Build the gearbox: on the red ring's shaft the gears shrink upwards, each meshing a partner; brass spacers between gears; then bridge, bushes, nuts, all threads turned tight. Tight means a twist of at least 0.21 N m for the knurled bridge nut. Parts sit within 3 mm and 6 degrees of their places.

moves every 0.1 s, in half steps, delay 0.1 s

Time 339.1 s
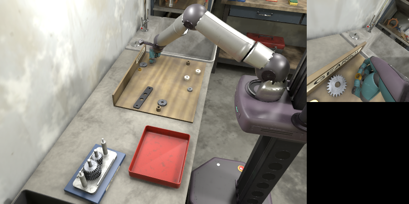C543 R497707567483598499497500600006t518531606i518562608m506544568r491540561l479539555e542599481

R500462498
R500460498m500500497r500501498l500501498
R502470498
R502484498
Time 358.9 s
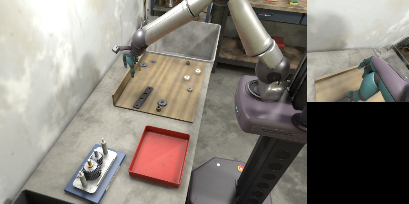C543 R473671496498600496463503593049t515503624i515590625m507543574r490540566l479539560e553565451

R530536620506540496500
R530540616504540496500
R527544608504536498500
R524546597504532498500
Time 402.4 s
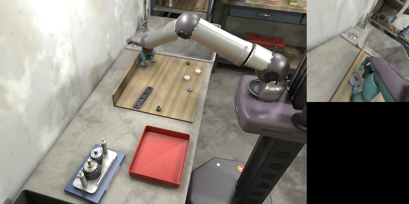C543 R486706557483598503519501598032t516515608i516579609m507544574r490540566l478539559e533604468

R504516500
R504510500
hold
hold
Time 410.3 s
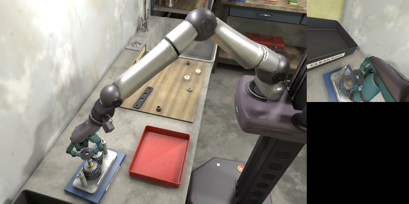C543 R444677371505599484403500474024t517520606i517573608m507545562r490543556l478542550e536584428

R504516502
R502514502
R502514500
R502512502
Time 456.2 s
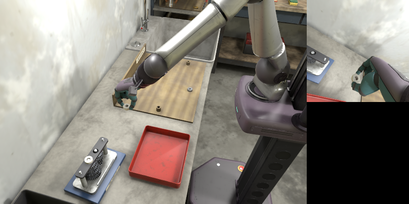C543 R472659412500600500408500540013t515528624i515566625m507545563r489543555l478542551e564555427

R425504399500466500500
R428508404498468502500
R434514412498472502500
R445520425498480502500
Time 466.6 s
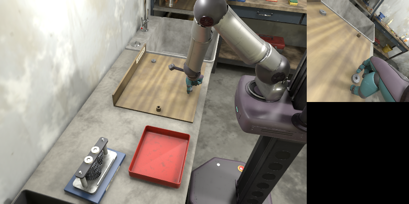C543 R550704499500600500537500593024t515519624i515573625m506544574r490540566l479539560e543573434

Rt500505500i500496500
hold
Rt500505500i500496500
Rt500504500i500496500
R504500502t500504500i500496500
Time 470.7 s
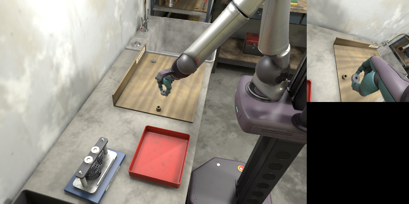C543 R510670449500600501442499581012t515529624i515566625m506545563r490542556l478542551e581547427

R443482432498456500500
R443484432500456500500
R443484430500456502500
R443486430500456502500
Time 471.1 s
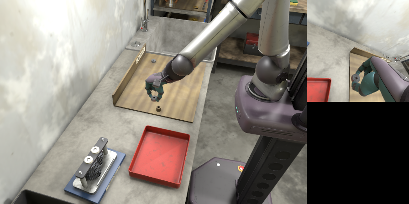C543 R499667436500600501422500562012t515529624i515566625m506545563r490542556l478542551e579548426

R445486431498456500500
R445486431498456500500
R443486432498456500500
R443488432500456502500
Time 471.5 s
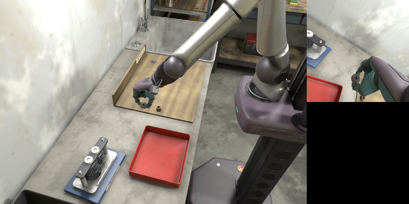C543 R489665423500600500408500538012t515529624i515566625m506545563r490542556l478542551e574550427

R443488430500456502500
R445488429500456502500
R443488432498456500500
R443490432498456500500
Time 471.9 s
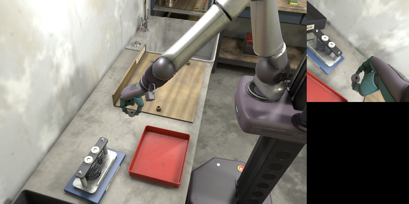C543 R478663410500600501401500511012t515529624i515566625m506545563r490542556l478542551e567553431

R443492432498456500500
R445492429500456500500
R445494429500456502500e433552550
R445496431498456502500e429562551
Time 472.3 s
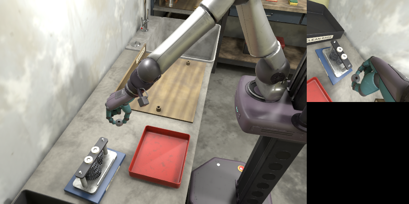C543 R467662397501600501401501483012t515529624i515566625m506545563r490542556l478542551e556561439

R443496432498456502500
R443496432498456500500
R443498430500456500500
R443502432498456500500
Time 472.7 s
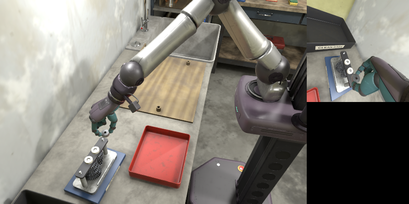C543 R456662383500600501410501457012t515529624i515566625m506545563r490542556l478542551e543574446

R443506432498456502500
R445510431498456502500t501509498i501489497r500501500
R445514431500458502500
R452522439500468500500
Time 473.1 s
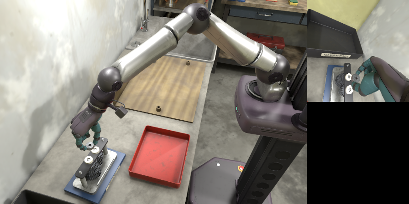C543 R446663371500600500425500434012t515529624i515566625m506545563r490543556l478542551e531593442

R459528449500478500500
R472530466
R485530479
R493520492
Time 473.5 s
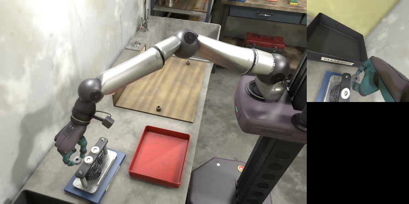C543 R438669362501600501434501425012t515528624i515566625m506545563r490543556l478542551e527606433

hold
hold
hold
hold
hold
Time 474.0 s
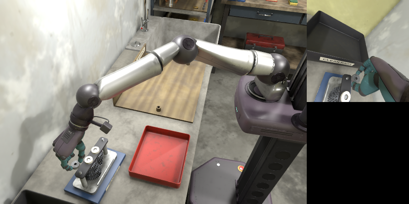C543 R437671361500600500434501425012t515528624i515566625m506545563r490543556l478542551e526607432

R504496502
hold
R504494504
R504496504
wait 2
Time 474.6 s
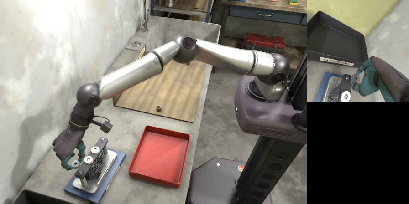C543 R438671361500600500434500425012t515528624i515566625m506545563r490543556l478542551e527606433

hold
R513510491
R523520482
R521524485
R512516493
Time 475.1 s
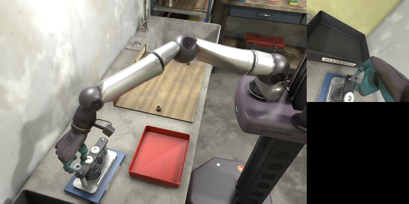C543 R440674359500600501434501425012t515528624i515566625m506545563r490543556l478542551e527606433

R506512500
R504508502
R504506502
R502504502
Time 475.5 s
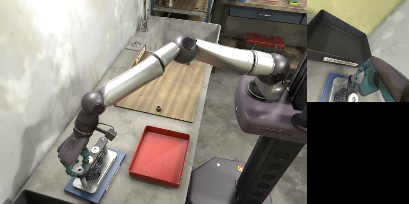C543 R441676358500600500434500425012t515528624i515566625m506545563r490543556l478542551e526606433

R502504502t500510498i502489497
R502504502500504502500
R502502502500522500500
R504500502500546500500e513460477
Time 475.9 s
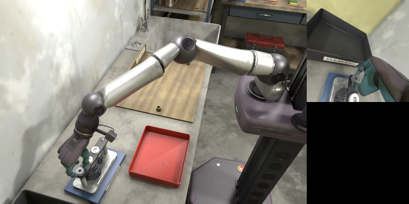C543 R440677358500600500431500428013t515528624i516566625m506545563r490543556l478542551e527606432

R504500502500572500500
R504500502500588500500
R504500502500598500500
R502500504500608502500
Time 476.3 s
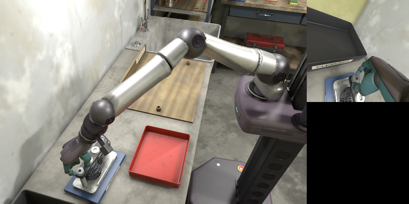C543 R441677358501600500405501470012t513528624i516566625m506545563r490543556l478542551e532594420

R502498504502614502500e532510378
R502498502502612502500
R502498502502604502500
R504498502502586502500
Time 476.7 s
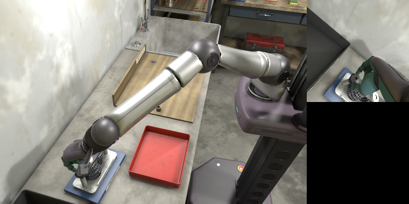C543 R440677358500600500407500537013t514528625i516565625m506545563r490543556l478542551e537599400

R504498502500554500500
R504498502500524500500t503511497
hold
hold
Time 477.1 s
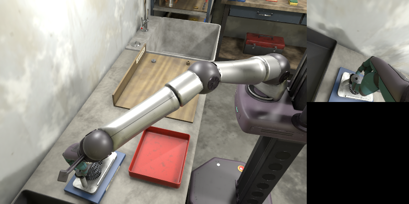C543 R440677358500600500418500558013t514528624i516565625m506545563r490543556l478542551e537608394

hold
R504498502t501507499i500494499
Rt500501500i500499500
Rt500498500i500502500
Rt500497500
Rt500498500i500501500
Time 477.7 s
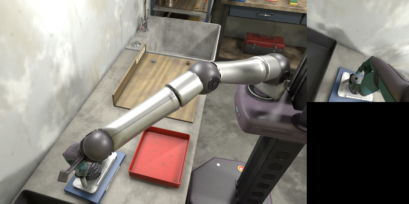C543 R440677358500600500418500558015t514526625i515567625m506545563r490543556l478542551e537608394

hold
R504500502
R502502502
R502502500500488500500
R500502500500458500500
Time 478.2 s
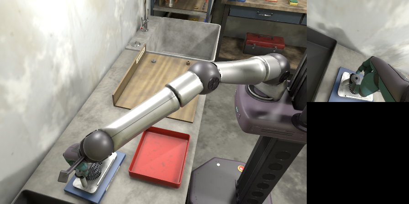C543 R440678358500600500418500557017t514525625i515568625m506545563r490543556l478542551e537608394

R502498502500428500500t500499500m500499504r500498502l501498502
R504496506500410500500
R506496504498402500500m500499505r500499504l501498503e486444593
R504498502498400500500i500501500m500500504r500499504l500500504
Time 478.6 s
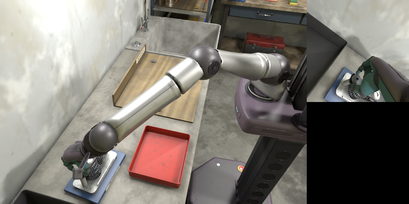C543 R440678358501600501401501517017t514524625i515568625m506544567r490541558l479540552e536594406

R504498500498400500500t501500500m500500505r500499503
R502496500498400502500m500500502r500499503l500500503
R502494500498402502500m500500502
R500492502498402500500m500500502r500500502l500500502
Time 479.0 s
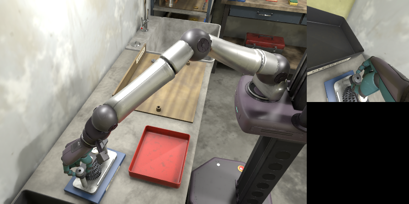C543 R441678358501600501410501456018t515524625i515569625m506543571r490540563l478539557e530598425

R498494504496412500500r500500502
R498498506496442500500m500500502r500500502l500500502
R500498506496472500500r500500502
Rl501500501
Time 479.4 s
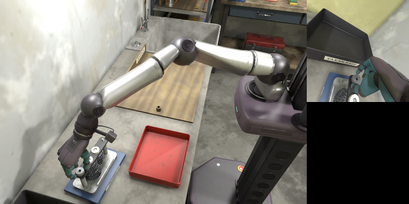C543 R440678358500600500440500420018t515524625i515569625m506543573r490540565l478539559e526610432

hold
hold
Rt500506500i500495500
hold
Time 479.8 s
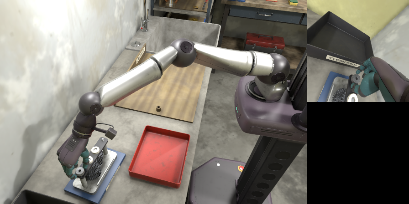C543 R440678358500600500441500419016t515525625i516568625m506543574r490540566l479539559e526610433

Rt500503500i500495500
Rt500503499i500498499
Rt500507498i500494498m500500499r500500499l500500499
Rt501512497i501490497m500500497r500500497l500500497
Rt501514496i501489497
Rt501513497m500500497r500500497l501500497
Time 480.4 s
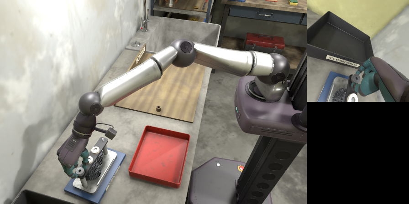C543 R440678358500600500441500419012t515527624i515565625m507543572r490540564l479539557e526610433

Rm500500497r500500497
Rm500500497r500500497l500501498
Rm500500497r500500497l500500498
hold
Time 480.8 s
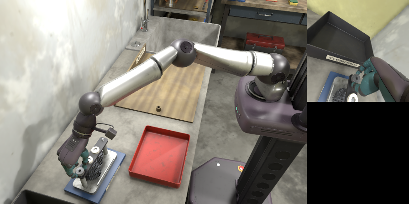C543 R440678358500600500441500419012t515527624i515565625m507543567r490540559l479540554e526610433

Rm500500497r500501497l500501498
hold
Rm500500497l500501498
Rm500501498r499501499
hold
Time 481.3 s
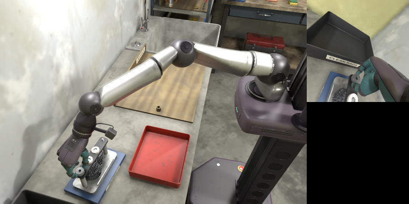C543 R440678358500600500441500419013t515527624i515565625m507544563r490541557l478541551e526610433

hold
Rm500501499r500502499l500501499
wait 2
Rt501509498i502491498m500500501r500499501l500500501
Rt500498500i500502500m500499502r500499502l500499502
Rt499495500i500505500m500499503r500499503
R504498502t495497500i505504500m500500503l501499502
Rt488501500i511500500r500500502
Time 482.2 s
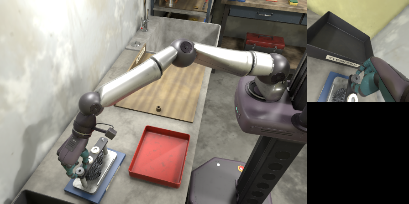C543 R440678358500600500441500419018t514524625i515568625m507544565r490542558l478541552e526610432

Rt485506500i515494500m500500502l501500502
Rt487508500i511493500r500500502
Rt496509500i504492499m500500502
Rt505511499i496490498
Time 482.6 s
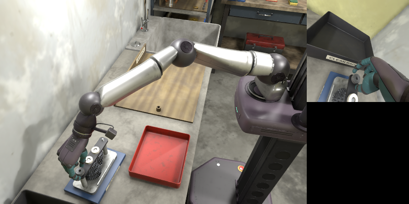C543 R440678358500600500441500419010t497529625i532563625m507544567r490542561l479541554e526610433

Rt510513499i493487497l500500501
Rt511508500i494491498r500499501
Rt511507499
Rt512507499i495492497m500500501
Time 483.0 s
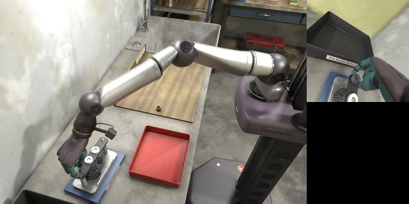C543 R440678358500600500441500419004t501533625i528559625m507545568r490541562l478541555e526610433

Ri494492496
Rt512508498i493492496
Rt512509497i493491496
Rt513511497i494490496
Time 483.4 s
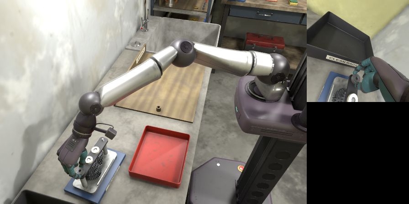C543 R440678358500600500441500419009t505530625i523562625m507545569r490541562l478541556e526610433

Rt512512496i496489496
Ri497488496
Rt504500500i497501500
Rt502497500i498503500
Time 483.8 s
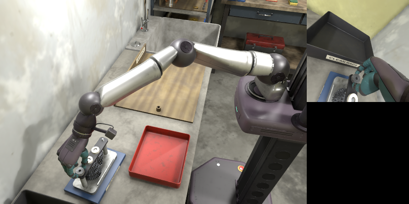C543 R440678358500600500441500419013t514527625i516565625m507545569r490541562l478541556e526610433

Rt501496500i499505500
Rt498497499i503503499
Rt491500500i509500500
Rt486504500i514496500
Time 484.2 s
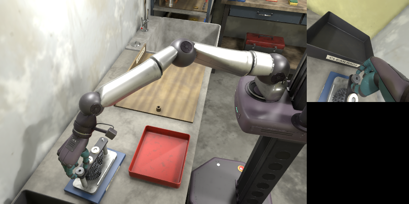C543 R440678358500600500441500419019t513523624i517569625m507545569r490541562l478541556e526610433

Rt485508500i513493500
Rt492509500i507492500
Rt501510500i499490499
Rt509512499i494488497
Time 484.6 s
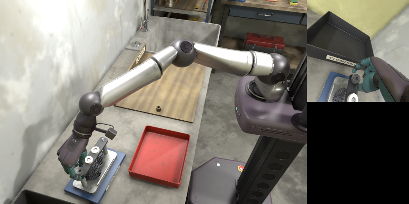C543 R440678358500600500441500419007t497531625i532561625m507545569r490541562l478541556e526610433

Rt510512498i493488496
Rt511507499i494491497
Rt511507499i494492497
Rt512507499
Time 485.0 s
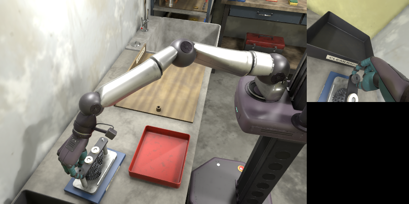C543 R440678358500600500441500419004t501533625i528559625m507545569r490541562l478541556e526610433

Rt512508498i494492496
Rt513509498i494491496
Rt512510497i493491496
Rt511511497i494490496
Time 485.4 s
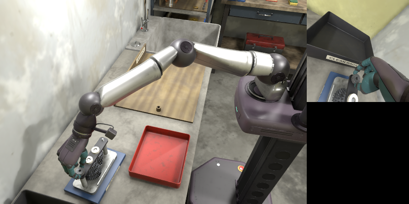C543 R440678358500600500441500419010t507529625i523563625m507545569r490541562l478541556e526610433

Rt510512496
Rt508513496i498488496
Rt502498500i498502500
Rt500495500i499505500
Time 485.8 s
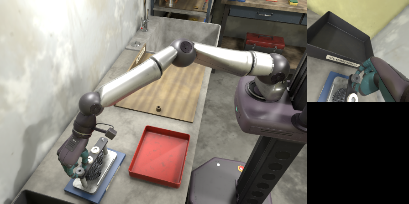C543 R440678358500600500441500419013t515527625i515565625m507545569r490541562l478541556e526610433

Ri501504500
Rt494498500i507502500
Rt487503500i512497500
Rt484507500i514493500
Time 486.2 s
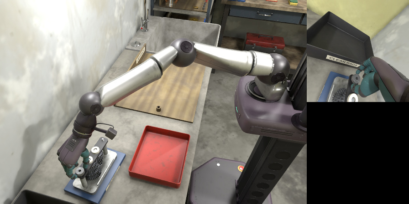C543 R440678358500600500441500419019t511523625i520569625m507545569r490541562l478541556e526610433

Rt489509500i509492500
Rt498509499i502492499
Rt507512499i496489497
Rt510512498i493488496
